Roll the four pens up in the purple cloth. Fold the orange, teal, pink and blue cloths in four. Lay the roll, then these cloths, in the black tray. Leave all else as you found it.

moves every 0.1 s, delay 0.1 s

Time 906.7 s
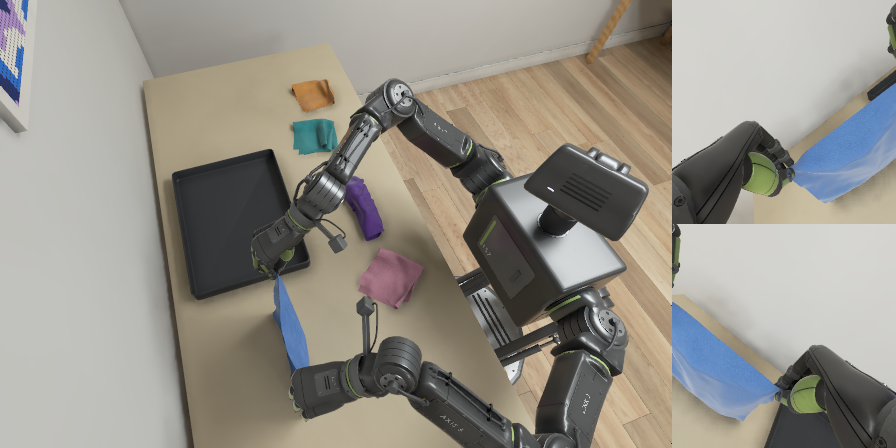C559 R466698340485598487413480454000t513541625i521549625m504547625r488547622l472549609e529659427 L487698284479598501596520520000t515463624i520449625m504455625r487453622l472451610e583684252

R519512507 L519512507
R519513507499500501500 L519513508499500501500
R519513507 L518513507499500502500
R519513507499500501500 L518514507
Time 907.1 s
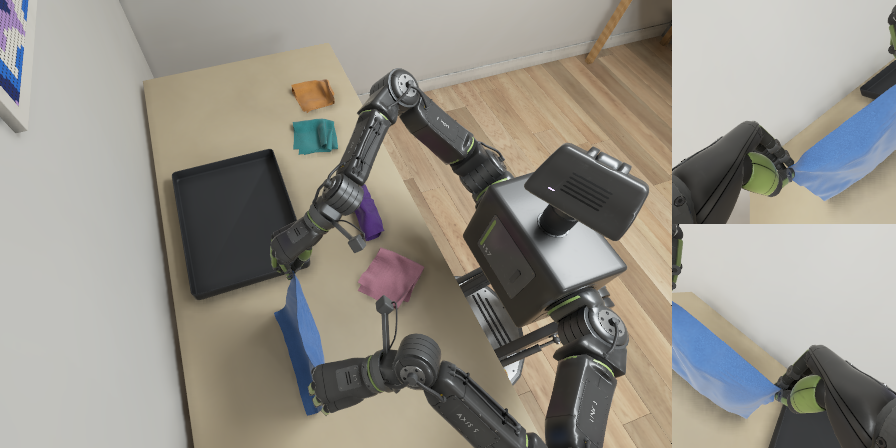C559 R475704343483597485414478454000t513541625i521549625m504547625r488547622l472549609e532658435 L496705287477597500595522520000t515463624i520449625m504455625r487453622l472451610e590688246

R518514507e505498509 L518514507500500501500
R518514507500500501500 L518514507
R518513507 L518513507
R518513507 L518513507
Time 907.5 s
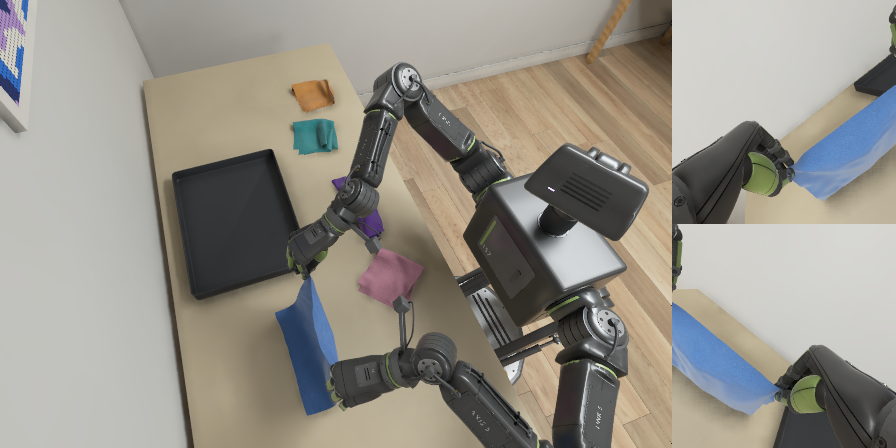C559 R483711346481597484414476454000t513541625i521549625m504547625r488547622l472549609e534657439 L504711289476597500595524520000t515463624i520449625m504455625r487453622l472451610e594691243

R518513507 L517514507e509503495
R519514507e498507509 L518514507
R518513507e495512510 L518513507
R518513507 L518514507
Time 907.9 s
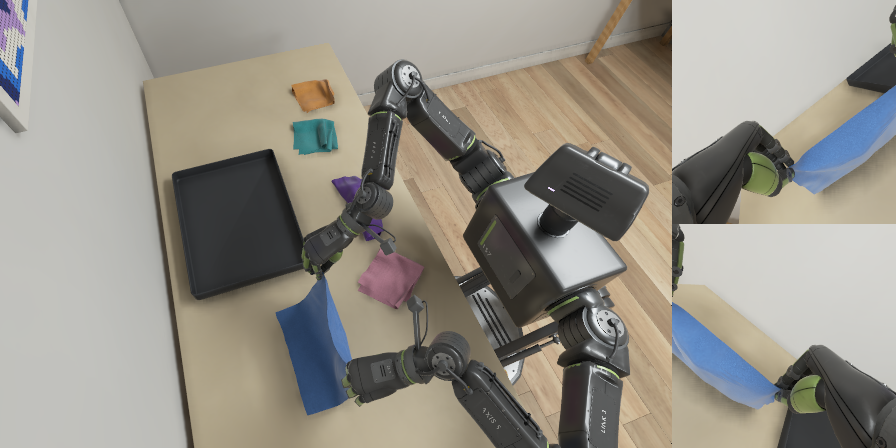C559 R489716348481597484414476454000t513541625i521549625m504547625r488547622l472549609e534659442 L510717292475597500595524520000t515463624i520449625m504455625r487453622l472451610e597692241

R518514507 L517513507
R519513507 L518512507
R519513507 L519513507
R519512508 L519513507
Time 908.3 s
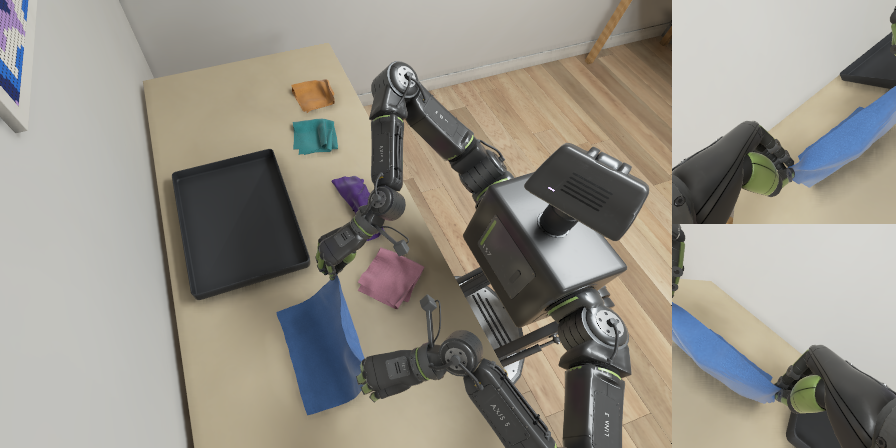C559 R497723351481597484414476454000t513541625i521549625m504547625r488547622l472549609e533662445 L518723294476597500595524520000t515463624i520449625m504455625r487453622l472451610e600695239

R519512508 L519512507500500499500
R519511507501500499500 L519512508500500498500
R518510507501500498500e500500501 L518511507500500498500
R515508506501500498500e501499501 L515508506500500498500
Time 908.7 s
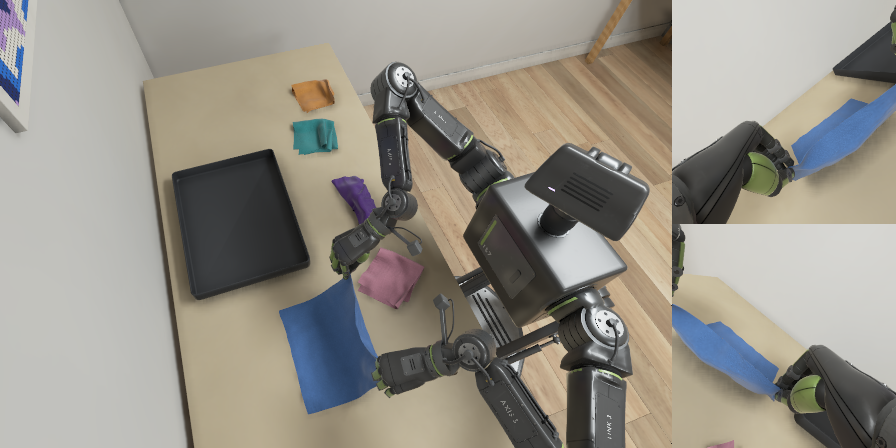C559 R506729354482597485414477454000t513541625i521549625m504547625r488547622l472549609e532664447 L527730298477597500595522520000t515463624i520449625m504455625r487453622l472451610e603697238

R511506504e500500500 L511506505
R506503502 L506503503
hold
R501499501
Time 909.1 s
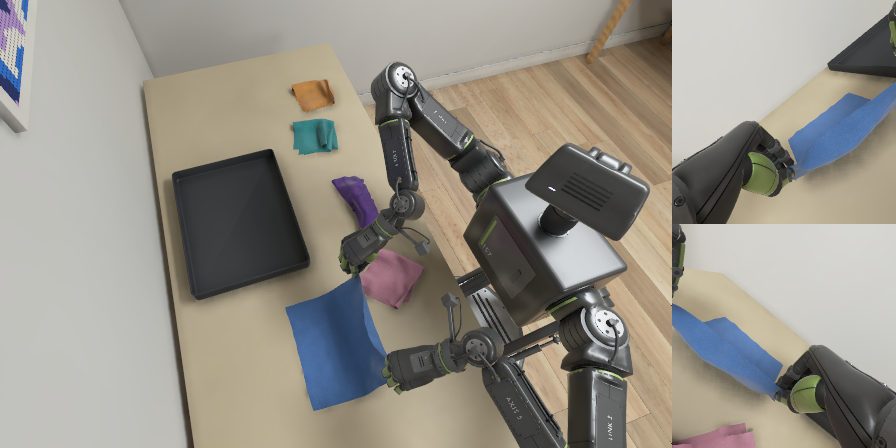C559 R510732356484598486414479454000t513541625i521549625m504547625r488547622l472549609e532664447 L531732299478598500596521520000t515463624i520449625m504455625r487453622l472451610e604698237

hold
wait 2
R496499499501500498500 L496499499501500498500
R490500497502500495500 L491499497502500495500
R483501495504500493500 L485500495502500493500
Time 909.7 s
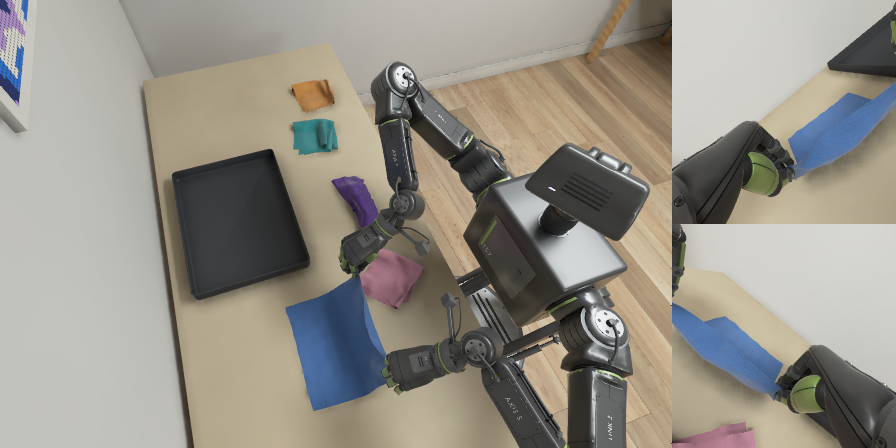C559 R509731356485598486414480454000t513541625i521549625m504547625r488547622l472549609e532664447 L530732299480598501596520520000t515463624i520449625m504455625r487453622l472451610e603698237

R479501494504500492500 L480501493502500492500
R478501493504500492500 L478501492502500491500e487493506
R478500493504500492500e495497485 L478500492502500491500e487493508
R478499493504500493500 L479499492502500492500
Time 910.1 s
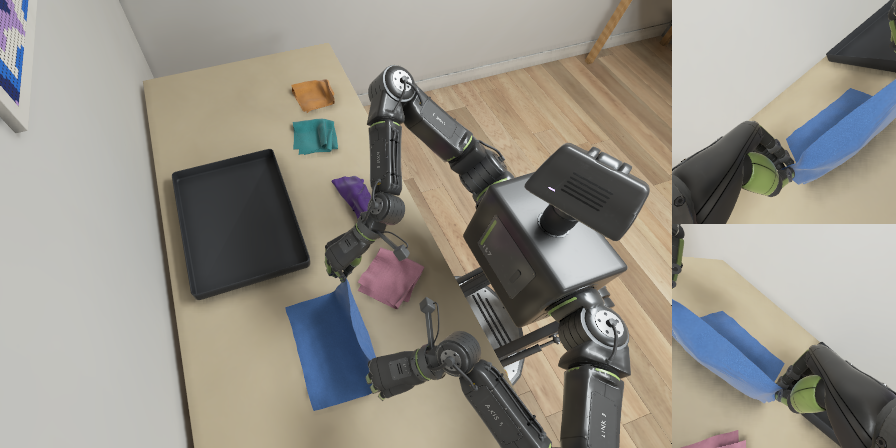C559 R501732353496600492412493453000t513541625i521549625m504547625r488547622l472549609e531664443 L522733296492600504598507521000t515463624i520449625m504455625r487453622l472451610e599696240

R478500493504500493500 L479500492502500491500
R478503493505500492500 L479502493502500491500
R478504493505500492500 L479504493502500492500
R479505493504500492500 L480506493501500492500
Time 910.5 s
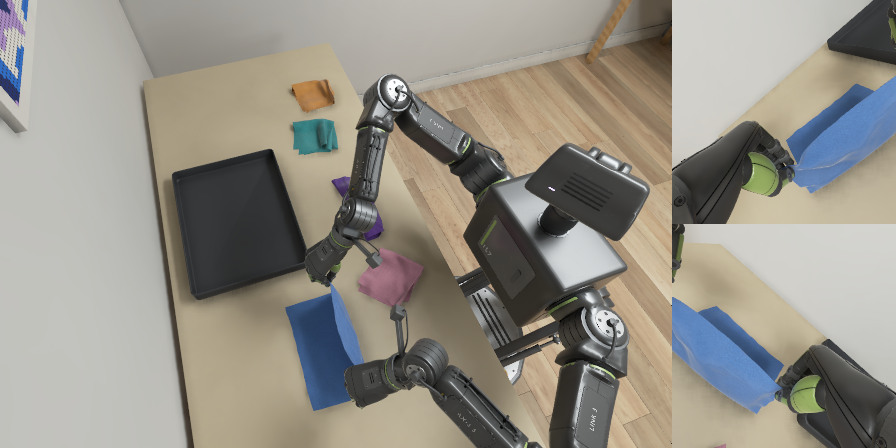C559 R491733350508600499412507453000t513541625i521549625m504547625r488547622l472549609e527665436 L513733293506600507598493521000t515463624i520449625m504455625r487453622l472451610e591695243

R480507493504500493500 L480507493501500491500
R480509493504501493500 L481509494502500491500
R481510493504501492500 L482511494502500491500
R482513494504500492500 L483513493502500492500
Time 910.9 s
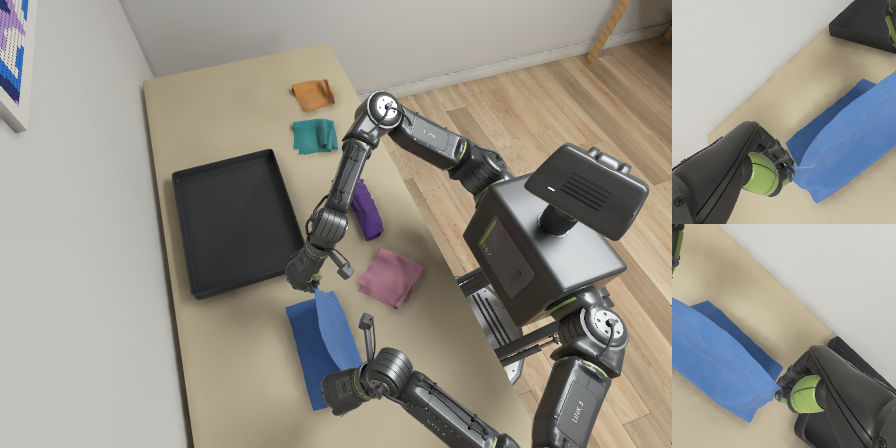C559 R482736347520598505413520454000t513541625i521549625m504547625r488547622l472549609e522670427 L504737290520598509596479520000t515463624i520449625m504454625r487453622l472451610e583696249

R484515495504500493500 L484514494502500493500
R486516496504500494500e493515475 L485516495501500493500
R487517496504500494500 L487517495501500493500
R488518496504500494500 L489518496501500493500
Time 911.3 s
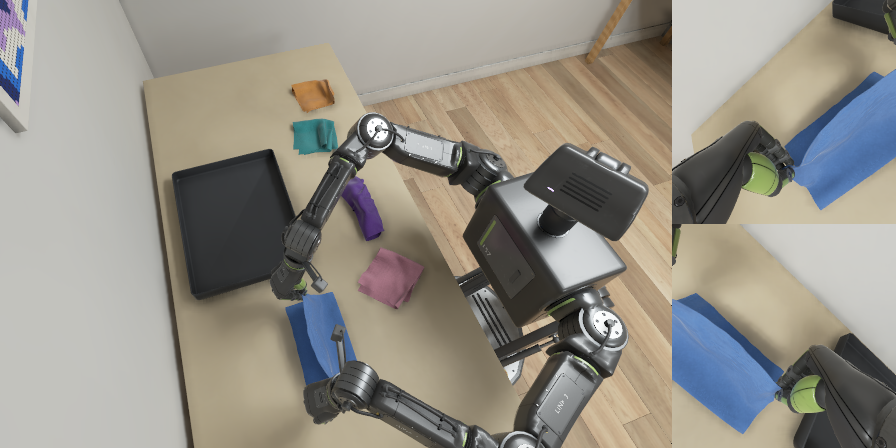C559 R474744345533594512417535456000t513542625i521549625m504547625r488547622l472549609e518679415 L497744287533594512592465519000t515463624i520449625m504454625r487453622l472451610e573699257

R490518496503500494500 L490518496501500494500
R493516498502500496500 L493516498501500495500
R496511499501500498500 L496511499501500497500e493501509
R499504500501500499500 L499505500e495501505
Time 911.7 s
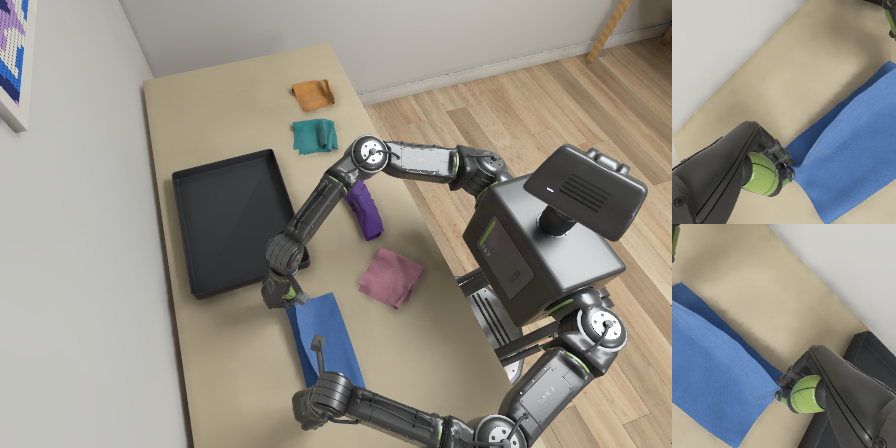C559 R471751343540590515420542458000t513542625i521549625m504547625r488547622l472549609e516685409 L493751286541590514589457518000t515463624i520449625m504454625r487453622l472451610e569702262

Le498501502
R501499500
hold
hold
